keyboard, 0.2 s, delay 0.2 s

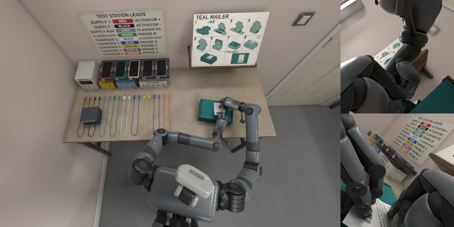R 321 1030 510, -38 88 27, -74 -47 48, 0, tips 23 44 81, 24 48 124, 6 44 75, -13 40 67. L 320 1025 437, 16 42 89, -21 90 -39, 0, tips 16 -42 122, 24 -52 124, 6 -57 126, -13 -53 121. Base. Camera 1940, -3 91 41, 100 3 0

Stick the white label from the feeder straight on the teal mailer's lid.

R> f2
